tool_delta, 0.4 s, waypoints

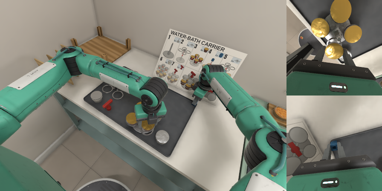R 325 594 456, 0 100 0, -64 0 -77, 21. L 49 528 277, -1 100 0, 98 1 20, 58. Base. Camera 628, 4 77 63, 100 -6 0

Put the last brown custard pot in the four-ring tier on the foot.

R500500500500500500490 L500500505500500500495 B500500500
